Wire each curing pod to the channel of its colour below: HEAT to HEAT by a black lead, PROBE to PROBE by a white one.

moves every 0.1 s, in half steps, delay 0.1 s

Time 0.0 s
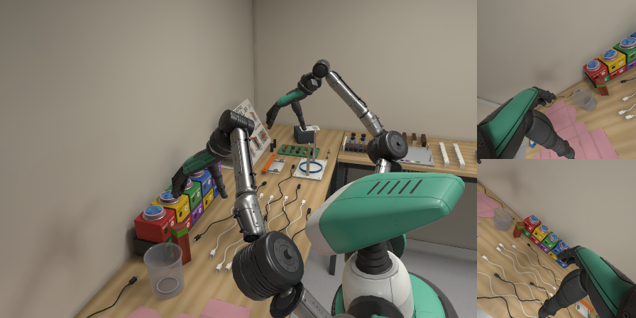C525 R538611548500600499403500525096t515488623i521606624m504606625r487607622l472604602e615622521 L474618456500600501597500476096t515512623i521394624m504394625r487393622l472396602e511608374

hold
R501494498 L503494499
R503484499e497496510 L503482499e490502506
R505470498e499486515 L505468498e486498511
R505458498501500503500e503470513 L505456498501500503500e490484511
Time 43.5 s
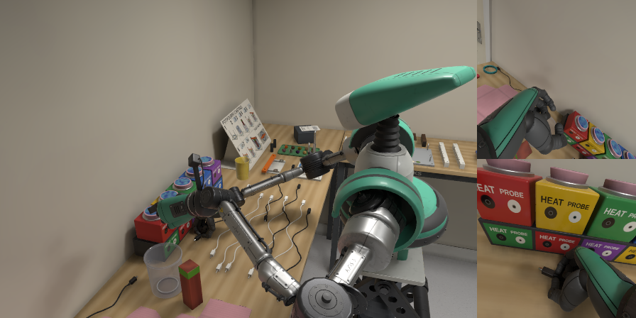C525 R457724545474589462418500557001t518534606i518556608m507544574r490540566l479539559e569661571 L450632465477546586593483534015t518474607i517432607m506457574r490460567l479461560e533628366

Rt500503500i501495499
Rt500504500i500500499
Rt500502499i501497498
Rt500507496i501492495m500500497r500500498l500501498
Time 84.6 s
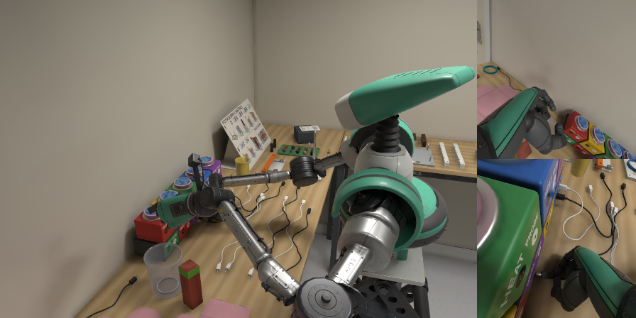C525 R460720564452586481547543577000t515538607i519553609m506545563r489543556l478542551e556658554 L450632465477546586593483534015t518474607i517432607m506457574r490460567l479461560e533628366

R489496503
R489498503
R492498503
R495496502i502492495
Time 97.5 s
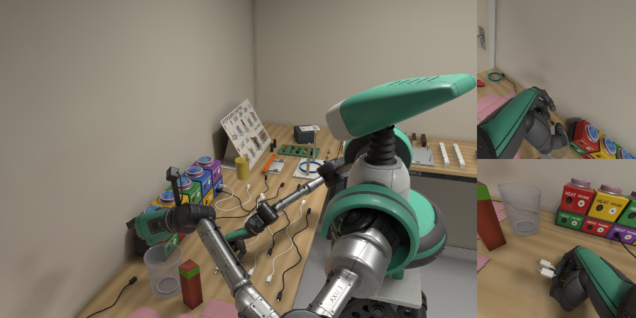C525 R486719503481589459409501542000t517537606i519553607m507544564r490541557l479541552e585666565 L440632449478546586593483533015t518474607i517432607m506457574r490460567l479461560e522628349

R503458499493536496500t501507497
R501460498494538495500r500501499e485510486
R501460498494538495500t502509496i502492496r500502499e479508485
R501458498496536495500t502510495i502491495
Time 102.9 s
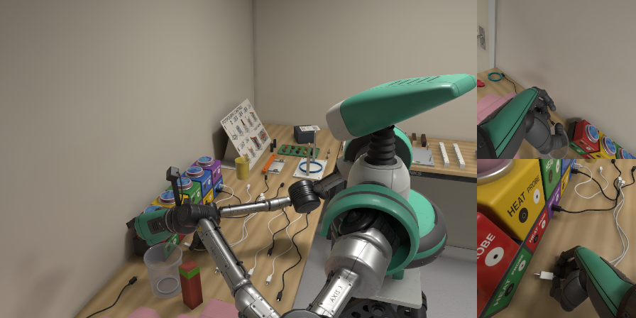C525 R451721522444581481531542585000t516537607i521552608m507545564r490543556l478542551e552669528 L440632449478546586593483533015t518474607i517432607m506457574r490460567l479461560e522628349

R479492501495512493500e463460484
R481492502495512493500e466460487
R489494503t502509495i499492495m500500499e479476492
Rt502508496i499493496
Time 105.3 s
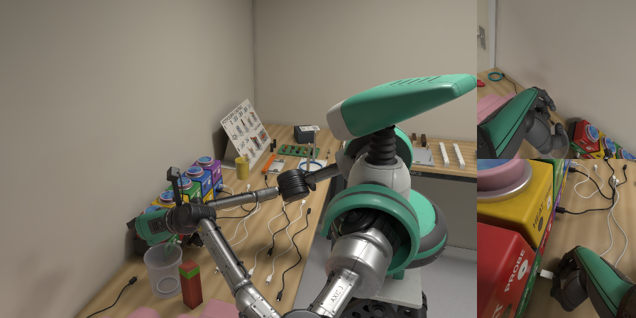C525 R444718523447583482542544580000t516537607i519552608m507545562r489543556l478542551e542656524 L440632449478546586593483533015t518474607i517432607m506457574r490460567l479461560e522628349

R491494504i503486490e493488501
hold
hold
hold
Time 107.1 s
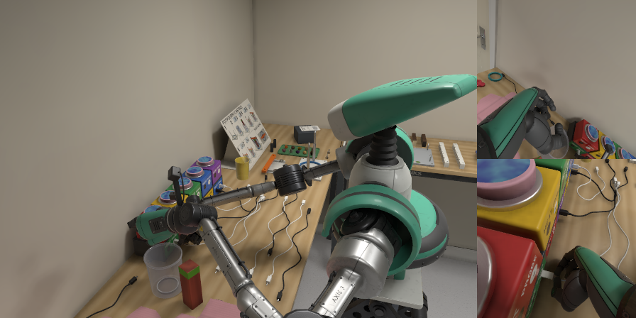C525 R442717525447583482542544579000t514538607i519553608m507545562r489543556l478542551e538649522 L441632449478546586593483533015t518474607i517432607m506457574r490460567l479461560e522628349

R510500498t504510494i502492494m500500502r500499501l500499501
R506498501t503506496i501497497m500498507r501498506l501498505
R510486503t502496500i499508499m500499508r500499506
R516476504502498501500t502491499i498513499m500501507r500499504l501499506
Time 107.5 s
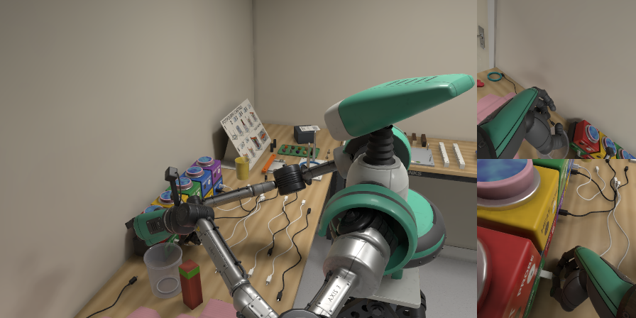C525 R443717525447583482542544580000t516537608i520553608m507544565r490542558l478540553e540651527 L439632449478546586593483533015t518474607i517432607m506457574r490460567l479461560e522628349

R522468505504490502500t500489500i497513500m500500506r500500502
R525466504505478503500t500494500i499507501r500500502l501499503
R529468501509470505500i500501501r500500502l500500502
R530470495511466505500t500497500i500502500r500500502
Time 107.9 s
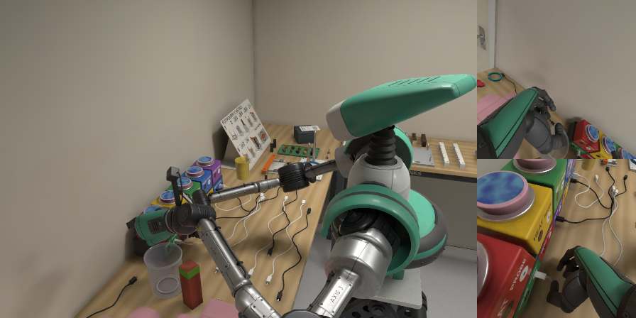C525 R447711525447583480535542584012t518528607i517566608m507544574r490541563l479539558e544654536 L440632449478546586593483533015t518474607i517432607m506457574r490460567l479461560e522628349

R531474491511464505500
R532476490511462505500r500499501e534500551
R532480485512462504500r500499501e532496548
R531484482510464503500e531496540
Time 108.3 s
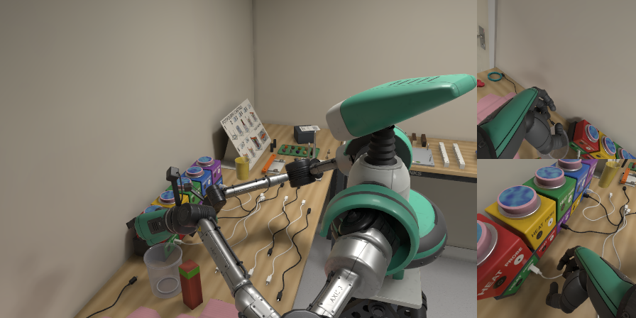C525 R454705524450582473509536593015t518526607i517568608m507543574r490541565l478539560e552656548 L440632449478546586593483533015t518474607i517432607m506457574r490460567l479461560e522628349

R533490479509464505500
R531490478511464505500
R532494476511464505500
R531494475511464505500
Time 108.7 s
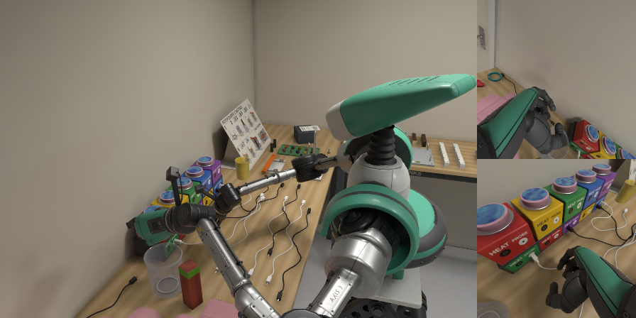C525 R461702519455583467482528594015t518525607i517568608m507543574r490540566l478539560e559655557 L440632449478546586593483533015t518474607i517432607m506457574r490460567l479461560e522628349

R530500473511464505500
R530502473511462505500
R529504474512462504500e522490523
R529508474510464503500e520490522
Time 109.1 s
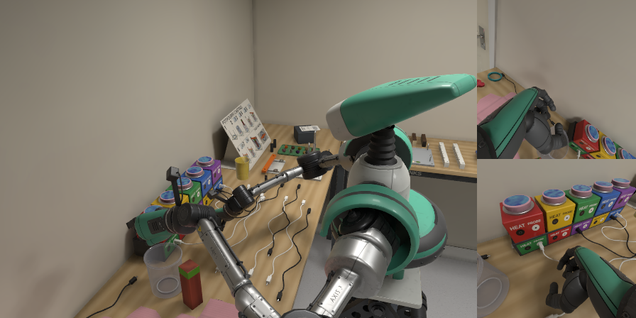C525 R468702513461584462456519588016t518525607i517568608m507543574r490540566l478539560e565655562 L440632449478546586593483533015t518474607i517432607m506457574r490460567l479461560e522628349

R527512473509464505500e520496517
R526518475511464505500e521498515
R523522478511464505500
R521528481511464505500
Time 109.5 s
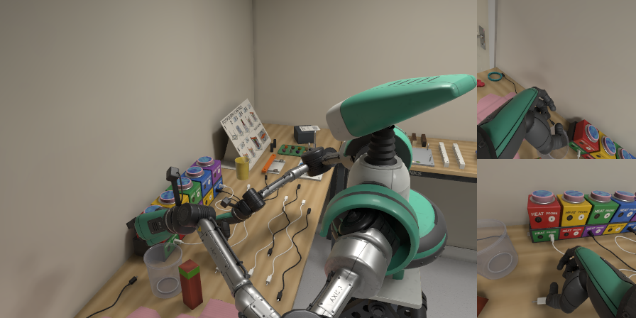C525 R475704508469586459433511574016t518525607i517568608m507543574r490540566l478539560e569654566 L440632449478546586593483533015t518474607i517432607m506457574r490460567l479461560e522628349

R516534486511464505500
R510538489511464505500
R505542494509470505500
R504544497505476503500
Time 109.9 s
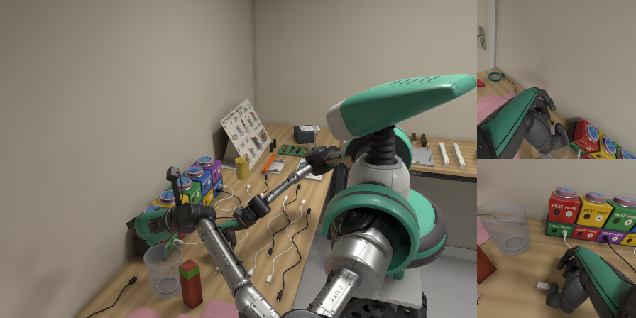C525 R478712504477588459415503553016t518525607i517568608m507543574r490540566l478539560e573654568 L440632449478546586593483533015t518474607i517432607m506457574r490460567l479461560e522628349

R500536500
R500526500502496501500
R500514500
hold
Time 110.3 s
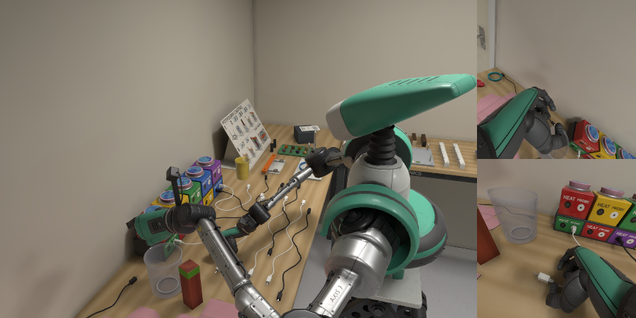C525 R479720504480589459410500544015t518525607i517568608m507543574r490540566l478539560e574656567 L440632449478546586593483533015t518474607i517432607m506457574r490460567l479461560e522628349

hold
hold
hold
R501506494t500505500i500495500e492498498
R500514491500502500500
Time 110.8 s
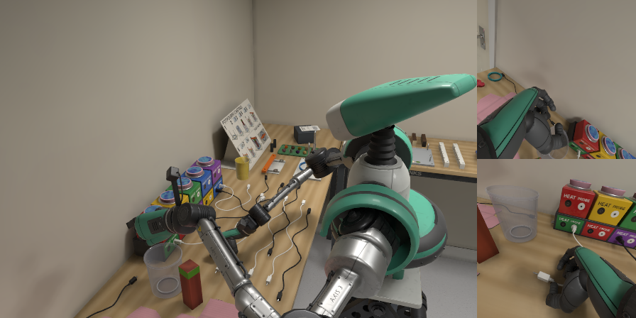C525 R479720504480589459410500544015t518525607i517568608m507543574r490540566l478539560e574656567 L440632449478546586593483533015t518474607i517432607m506457574r490460567l479461560e522628349

R498516490
R498514495t500499500i500499500
R500510500t500501498i501497498m500500499r500500499l501500499
R500506500t500499500i500499500m499500500r500500501l501500500
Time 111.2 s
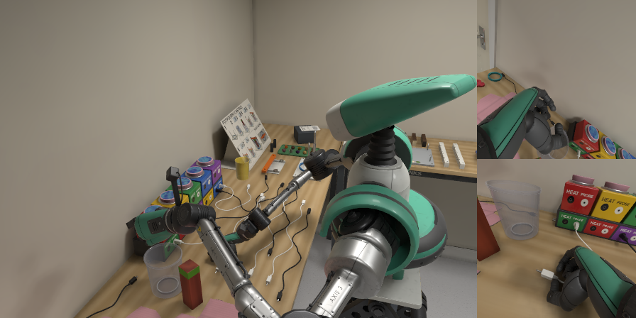C525 R479724502479589459410500544009t518529607i518563608m507543574r490540566l478539560e572658565 L440632449478546586593483533015t518474607i517432607m506457574r490460567l479461560e522628349

R501504498t500501499i500498499r500500501
Rt500506498i501494498m500500498r500500498l500500498
Rt500507498i501492497m500500497
Rt501510497i502490496m500500497r500500497l501500497
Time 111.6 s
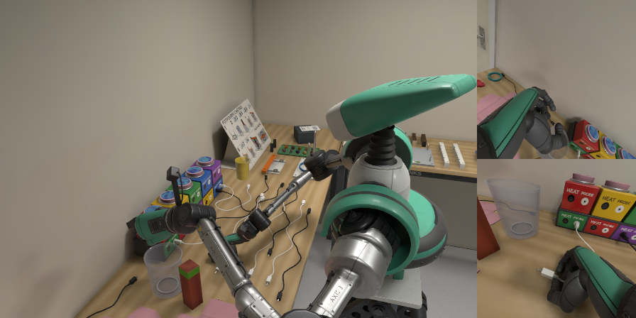C525 R479724502479589459410500544003t518533605i519559606m506543573r490540565l479539559e572658565 L440632449478546586593483533015t518474607i517432607m506457574r490460567l479461560e522628349

Rt501510496i502491496m500500497r500500497l501500497
Rt501505499i501496499m500500497r500500497
Rt500505498i500495498m500500497r500500497l500500498
Rt500506498i500493498m500500497r500500497l500500498
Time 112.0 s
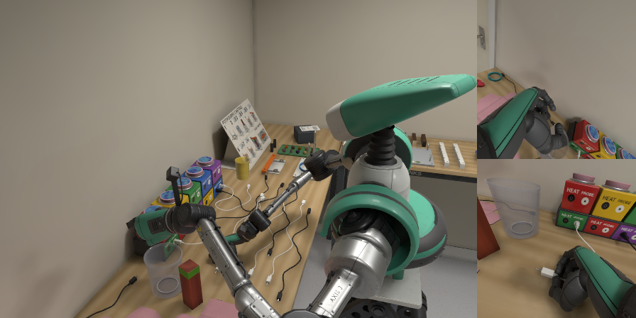C525 R479724502479589459410500544000t518537604i520555606m506543569r490540561l479539555e572658565 L440632449478546586593483533015t518474607i517432607m506457574r490460567l479461560e522628349

Rt501507497m500500497l500500498
Rt501508497i502492497m500500497r500501497l500501498
Rt501509496i502491496m500500497l500501498
R500496500t501511495i502490495m500501498
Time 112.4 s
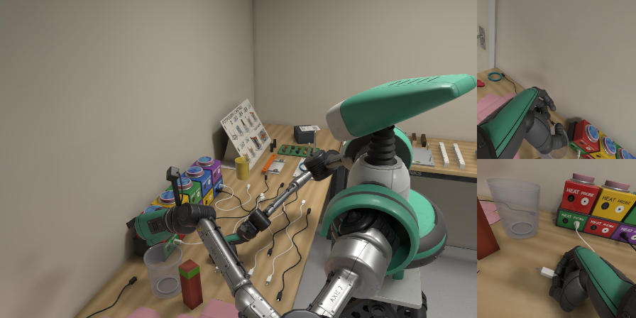C525 R479724502479589459410500544000t518538605i520554607m506543565r490540558l479540553e572658565 L440632449478546586593483533015t518474607i517432607m506457574r490460567l479461560e522628349

R500478500500502500500t501512494i500489494r500501499l500501499
R499458502498506499500t502513493i500489493m500501499l500501499
R501440507496516498500m500501499r499501499
R503430515494528499500r499501499
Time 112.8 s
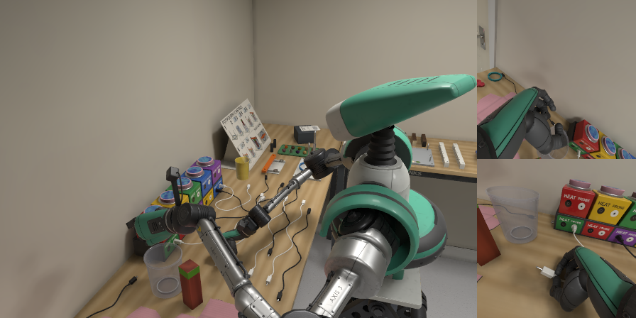C525 R479718502479589459412501547000t517538606i519553607m506545563r490541557l478541551e572657566 L440632449478546586593483533015t518474607i517432607m506457574r490460567l479461560e522628349

R503432529492536498500e503482513
R503442542493538496500
R500456556493538496500
R502470566493536496500
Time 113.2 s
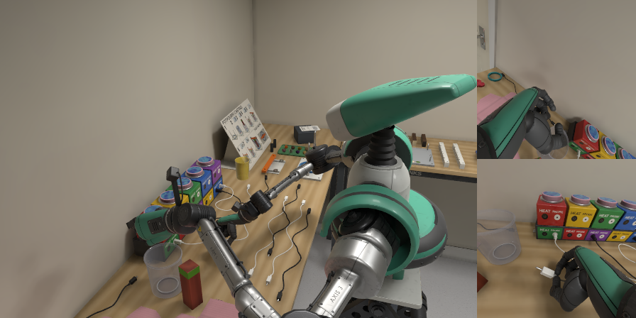C525 R479705510470587462427505569000t517538606i520553607m506545563r490542556l478542551e573653569 L440632449478546586593483533015t518474607i517432607m506457574r490460567l479461560e522628349

R503484573494536499500
R502492575494536499500
R502498575493538496500e512490511
R501500572493538496500
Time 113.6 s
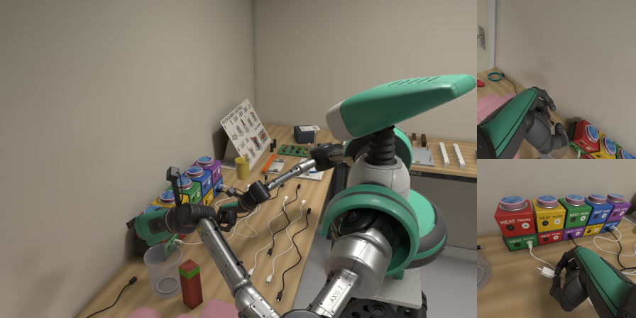C525 R479702526462586467449510585000t517538606i520553607m506545563r490542556l478542551e578652571 L440632449478546586593483533015t518474607i517432607m506457574r490460567l479461560e522628349

R500500574495536497500
R500500574493536496500
R503500573492536498500
R503500573494536499500
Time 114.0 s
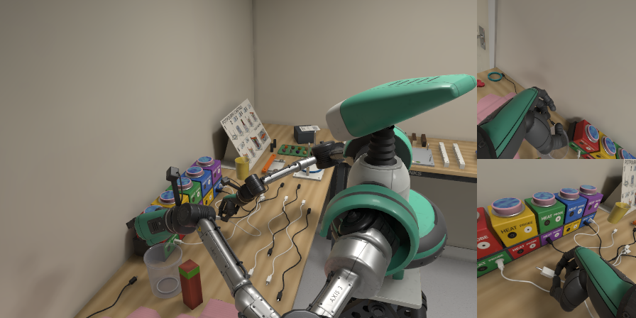C525 R478702542455586474474516595000t517538606i520553607m506545563r490542556l478542551e580651573 L440632449478546586593483533015t518474607i517432607m506457574r490460567l479461560e522628349

R500502574495538497500e496492503
R497506572493538496500
R491512570493536496500
R487522565493536496500
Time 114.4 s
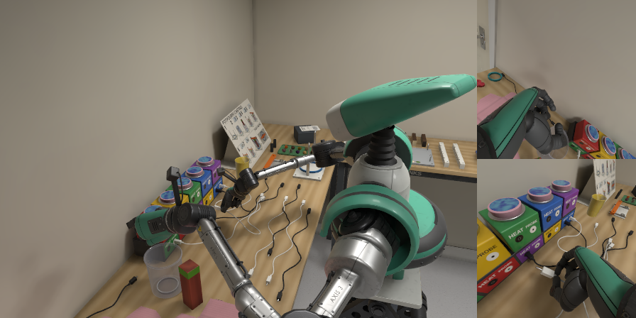C525 R478703558451585482502521598000t517538606i520553607m506545563r490542556l478542551e580650573 L440632449478546586593483533015t518474607i517432607m506457574r490460567l479461560e522628349

R482534558495536497500
R475544548495536497500
R472550533496530498500
R472548519498522499500
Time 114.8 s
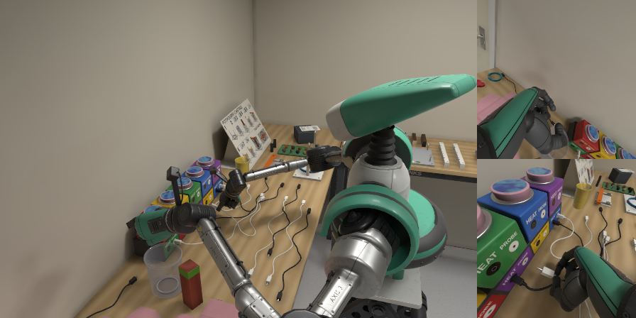C525 R473711570450586491528525593000t517538606i520553607m506545563r490542556l478542551e573653569 L440632449478546586593483533015t518474607i517432607m506457574r490460567l479461560e522628349

R479536510
R488522505
R495512504500500500500
R499504502
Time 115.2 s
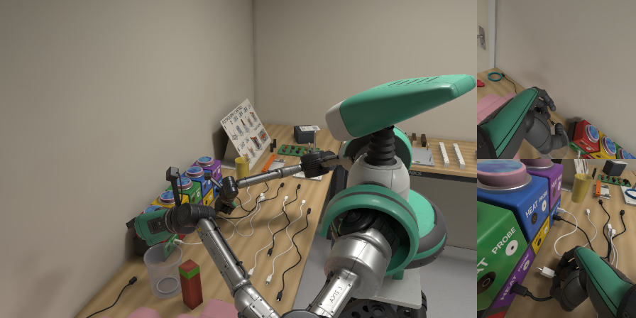C525 R469718573450586495534526590000t517538606i520553607m506545563r490542556l478542551e567656563 L440632449478546586593483533015t518474607i517432607m506457574r490460567l479461560e522628349

hold
hold
hold
R493500501496502494500
R483504503493504487500
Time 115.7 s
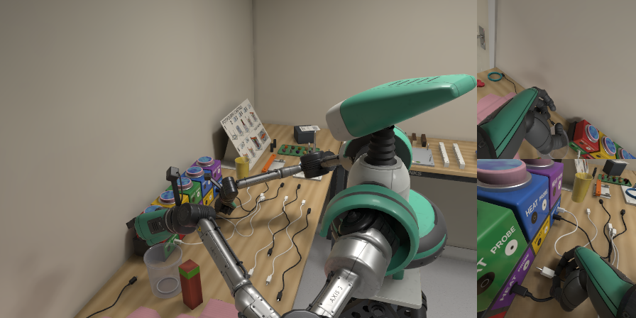C525 R469719573450587494534526590000t517538606i520553607m506545563r490542556l478542551e567656563 L440632449478546586593483533015t518474607i517432607m506457574r490460567l479461560e522628349

R480504503491504482500
R483502503493502483500
R490500502
R497500501499500497500
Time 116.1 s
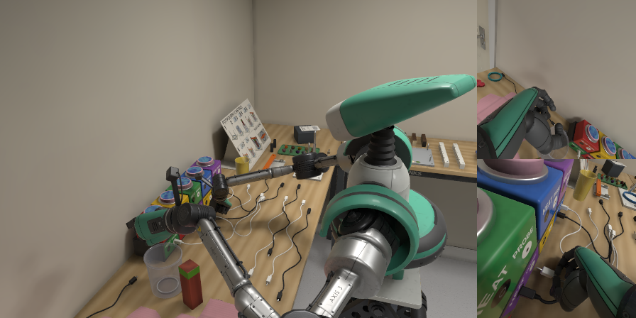C525 R465720573460591490539526588000t517538606i520553607m506545563r490542556l478542551e559654557 L440632449478546586593483533015t518474607i517432607m506457574r490460567l479461560e522628349

hold
hold
hold
hold
R497500501
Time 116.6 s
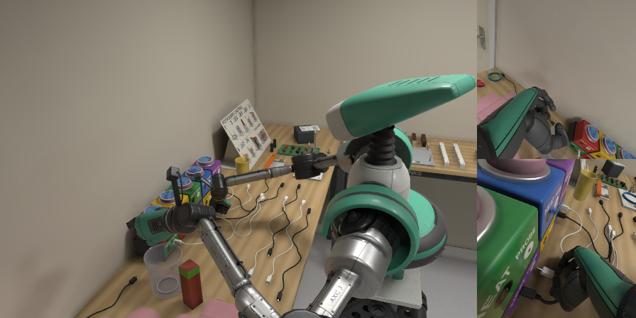C525 R465720573460591490539526588000t517538606i520553607m506545563r490542556l478542551e558654557 L440632449478546586593483533015t518474607i517432607m506457574r490460567l479461560e522628349

R494500504
R491500504
R489498503
hold
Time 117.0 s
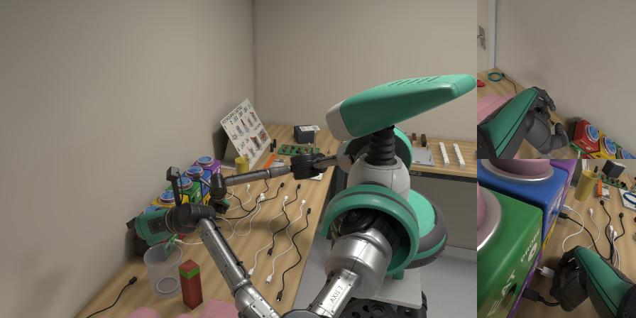C525 R464720574461591490539526588000t517538606i520553607m506545563r490542556l478542551e557654556 L440632449478546586593483533015t518474607i517432607m506457574r490460567l479461560e522628349

R496498503
R496492503
R495488502e495488502
R493486501
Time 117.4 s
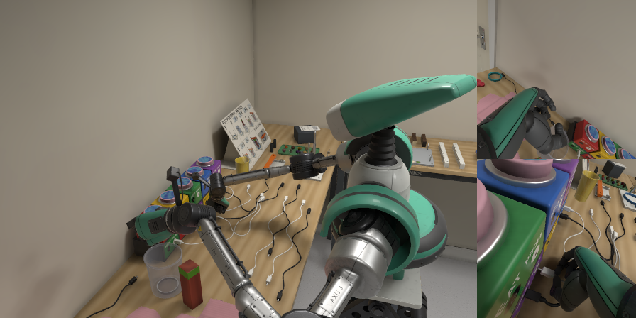C525 R463719574461591490540526588000t517538606i520554607m506545563r490542556l478542551e556653555 L440632449478546586593483533015t518474607i517432607m506457574r490460567l479461560e522628349

R493484501
R493488501
R492494503
Ri502487492r500501500
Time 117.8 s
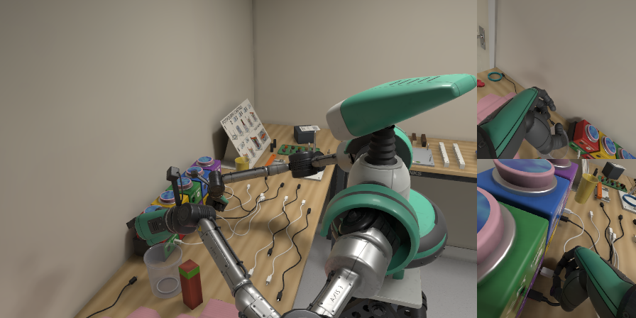C525 R462717575461591490540526588000t517538606i520554608m506545563r490542556l478542551e555651555 L440632449478546586593483533015t518474607i517432607m506457574r490460567l479461560e522628349

hold
hold
hold
hold
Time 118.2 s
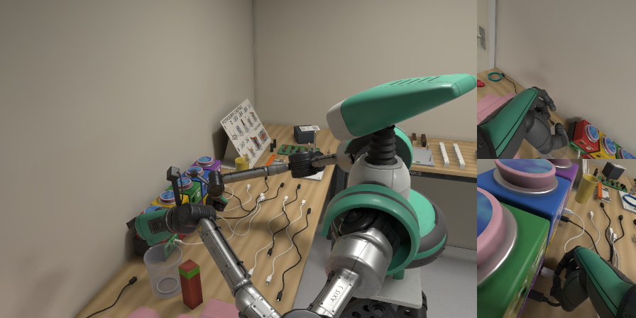C525 R462717575461591490540526588000t516538606i519554608m506545563r490543556l478542551e554651555 L440632449478546586593483533015t518474607i517432607m506457574r490460567l479461560e522628349

hold
hold
hold
hold
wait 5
